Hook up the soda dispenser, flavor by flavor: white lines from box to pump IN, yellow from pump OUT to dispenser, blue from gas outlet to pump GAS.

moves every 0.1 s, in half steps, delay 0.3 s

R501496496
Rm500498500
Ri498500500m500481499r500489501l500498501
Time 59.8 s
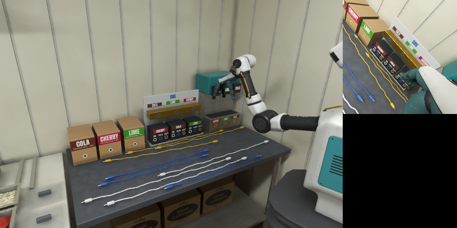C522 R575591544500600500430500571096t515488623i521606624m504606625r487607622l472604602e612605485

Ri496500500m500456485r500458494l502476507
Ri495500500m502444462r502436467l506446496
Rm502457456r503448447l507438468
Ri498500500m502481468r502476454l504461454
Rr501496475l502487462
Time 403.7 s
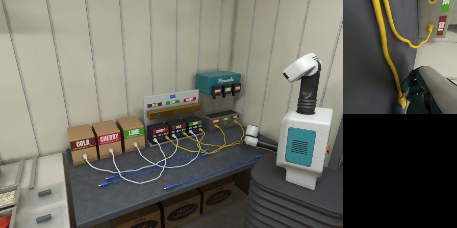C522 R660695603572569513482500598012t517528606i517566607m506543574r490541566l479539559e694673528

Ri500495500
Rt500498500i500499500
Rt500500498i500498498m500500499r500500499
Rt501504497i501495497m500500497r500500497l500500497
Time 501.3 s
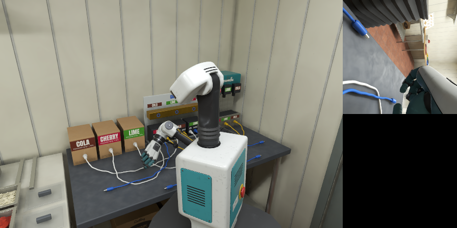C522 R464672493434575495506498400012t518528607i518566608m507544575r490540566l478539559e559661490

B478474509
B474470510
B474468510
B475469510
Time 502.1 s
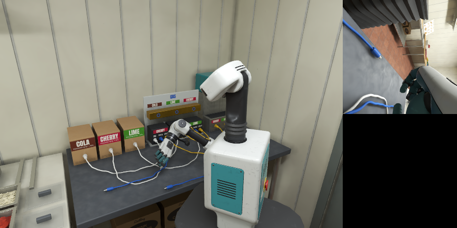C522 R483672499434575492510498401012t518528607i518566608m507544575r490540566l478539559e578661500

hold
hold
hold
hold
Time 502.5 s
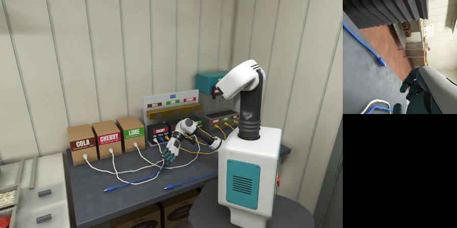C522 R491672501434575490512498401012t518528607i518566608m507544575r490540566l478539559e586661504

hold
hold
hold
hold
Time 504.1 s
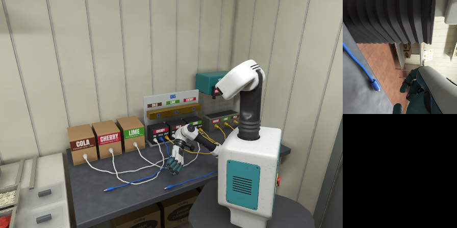C522 R497676481435570471540500408012t517528607i518566608m507544575r490540566l478539559e586668496

hold
hold
hold
R499508498
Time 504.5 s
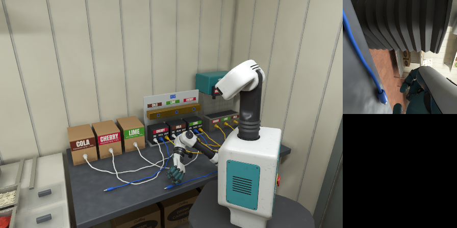C522 R498685476436569466547500412012t518528607i518566608m507544575r490540566l478539559e586673489

R499522498
R499536498500498500500
R499542498
R500536500502498499500
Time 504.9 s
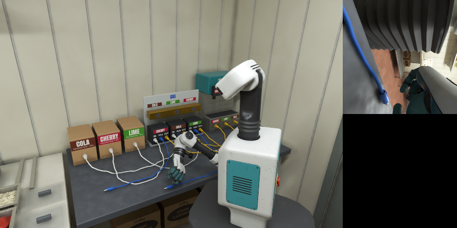C522 R498686477436569466547500412012t518528607i518566608m507544575r490540566l478539559e586673489

R501526497
R501512497
hold
hold
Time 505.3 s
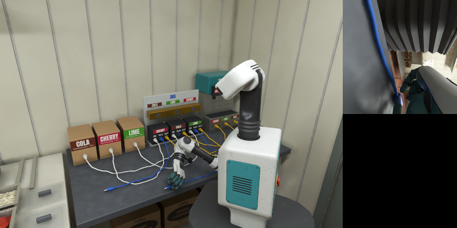C522 R498694477436569465548500412012t517528607i518566608m507544575r490540566l478539559e585676485

hold
Ri500499499
R499498498
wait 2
R499498498t500504500i500495500
hold
Rt500504500
Ri500495500
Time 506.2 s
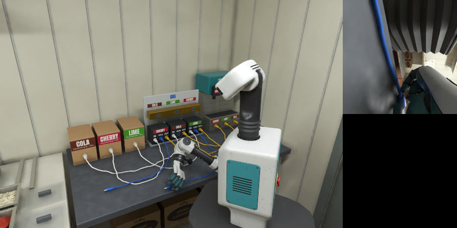C522 R499695477437569465548500412011t517529606i518566607m507544575r490540566l478539559e585677483

Rt500499500i500499500
Rt501501498i501497498m500500498r500501499l501501499
Rt501505497i501495497m500500497r500500497l501501497
Rt501504498i501496498m500500497
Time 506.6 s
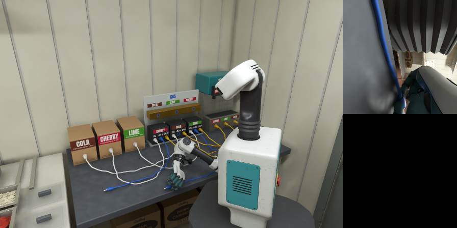C522 R498695477437569465548500412006t517532607i518561608m507544575r490540566l478539559e584677483

Ri500497500m500500497r500500497
Rt500502500m500500497r500500497l500500498
Rm500500497l500500498
Rm500500497r500500497l500500498
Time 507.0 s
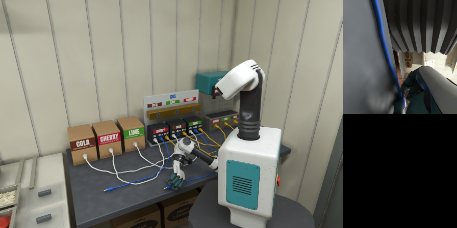C522 R498695477437569465548500412005t518532605i518560607m507544572r490540563l479540557e584677483

Rt500502499m500500497l500501498
Rm500500497r500501498
R498484501501502496500t500504498i501495497
R497460503503506491500t500506497i501493496m500501498r499501498l500501499
R492432515503514489500m500501498l500501498
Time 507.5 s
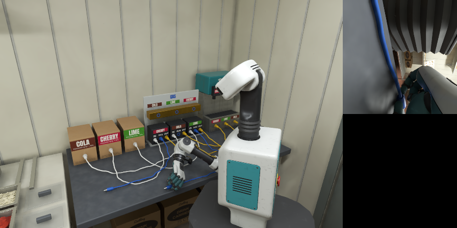C522 R499695477437569465548501412005t518533606i518560608m507544568r491540560l479540554e585677483

R490412535501524489500t501507497i502492497m500501498
R490406554498532492500r500501499
R490408566497538497500t501508496i502491496m500500499r500501499
R488416573497540499500t501510495i501490495
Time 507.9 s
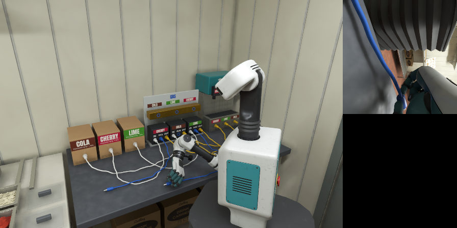C522 R498689478439573469544499410005t518533606i518560607m507545565r490541558l478541552e583675487

R487418578499542498500t501512494i501489494r500501499
R487422580503540497500t501513493i502487493
R489422583505540496500t501515492i503486492
R489426585507540496500t501514493m500500499
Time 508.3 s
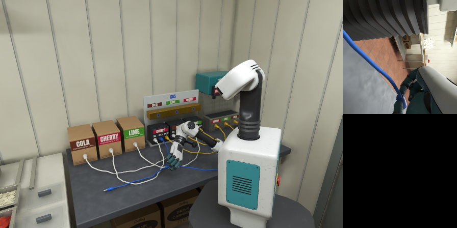C522 R496671491436575483521497402004t518533606i519559608m507545563r490542557l478542551e589661504

R490428587506540494500t500509496i500491495r500501499l500500499
R489430592507540496500i502490495
R490432593507540496500t500508497i501492496
R492436593506542498500t500508496
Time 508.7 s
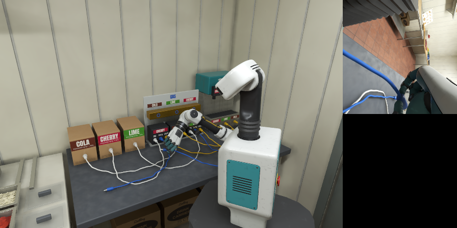C522 R493657509436577503494499400004t518533606i518559608m507545563r490543556l478542551e594646514

R494440594503542501500t501510495i502490494
R495446598501542504500t501511494i502489493
R496450600501540504500t501513493i503487492
R492456599501540504500t501511494i503489493
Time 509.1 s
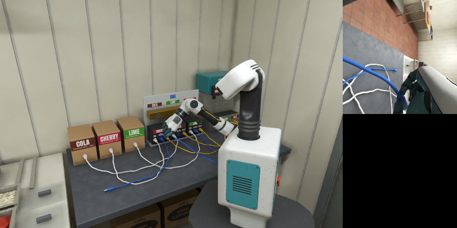C522 R492644528442579523467503406004t518533606i518559608m507545562r490543555l478542550e591640518

R486462601501540504500t501513493i503487492
R479466605501542504500t501514493i500486492
R475474607503540503500t502516492i499485491
R471480606503540501500
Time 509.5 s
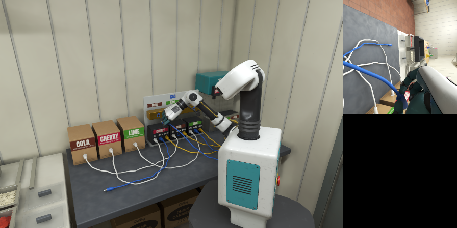C522 R491635549449577538443502418004t518533606i521559608m507545562r490543555l478542550e585637519

R468484603501538502500t504516492i498484490
R469488587500534500500
R474492565502526499500
R485494538504518499500
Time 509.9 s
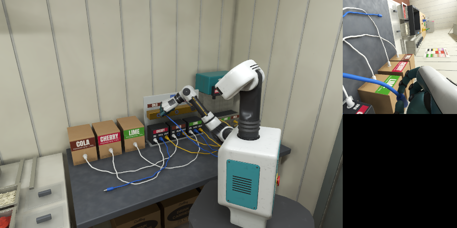C522 R487630572460576550422500437003t516534606i520559608m507545562r490543555l478542550e568637519

R493496517
hold
Rt502513494i502487493
Rt501508496i501491495
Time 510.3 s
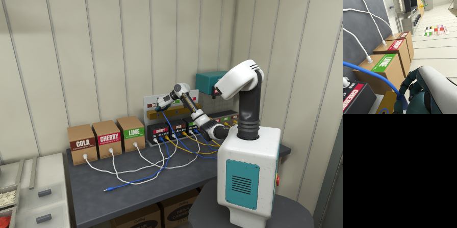C522 R482628587470577556412500453003t518534606i519559608m507545562r490543555l478542550e553632517

Rt501507497i500492495
hold
R502496493
hold
